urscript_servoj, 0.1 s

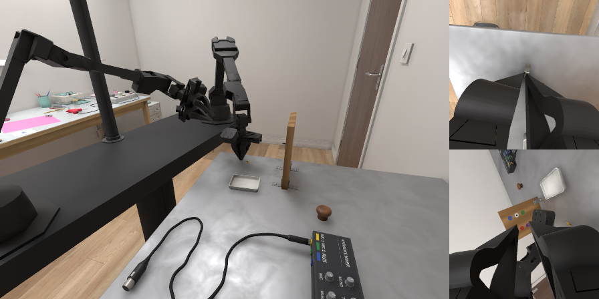R joints 82 32 75 -65 76 14, 308 22 999, 89 -1 -46, -46 4 -89, 16. L joints 48 31 94 0 55 -42, 361 134 812, 0 -1 -100, 100 1 0, 4. Camera 683 -535 1188, -46 78 -42, 87 50 -3
servoj([1.4355, 0.5657, 1.3081, -1.1427, 1.3234, 0.2512]) # right
rq_move(191) # right
servoj([0.8391, 0.5345, 1.6466, 0.0033, 0.9550, -0.7291]) # left
rq_move(240) # left

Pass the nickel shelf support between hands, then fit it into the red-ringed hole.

rq_move(190) # right
servoj([0.8392, 0.5345, 1.6462, 0.0030, 0.9726, -0.7288]) # left
rq_move(255) # left
